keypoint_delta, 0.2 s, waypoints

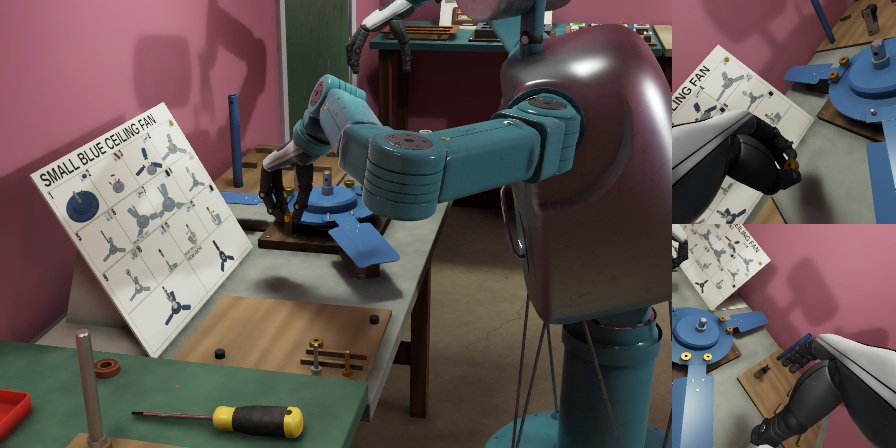R 83 344 1769, 0 100 0, -100 0 -3, 86, tips 15 -4 124, 21 97 125, 4 98 125. L -85 499 1358, 0 100 0, 85 0 -52, 11, tips 15 -33 125, 24 -60 126, 6 -59 126. Base. Camera 616, -1 36 93, 100 2 0

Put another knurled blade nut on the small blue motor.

R500500500505500500496500500t500500500i500499500m500500500 L526503549492500506509500494t501487496i498506498m500506498 B500500500
